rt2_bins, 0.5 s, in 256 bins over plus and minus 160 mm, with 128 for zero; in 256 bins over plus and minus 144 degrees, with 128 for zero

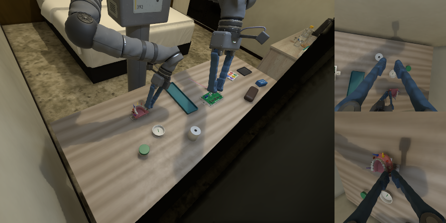R 486 -216 51, 10 -46 -88, -26 85 -47, 6. L 712 -123 307, 35 -20 -91, -1 -98 21, 22. Camera 896 -529 609, -45 49 -75, 60 79 16

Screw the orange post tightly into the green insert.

0 128 127 127 131 147 166 239 128 128 128 128 128 128 210
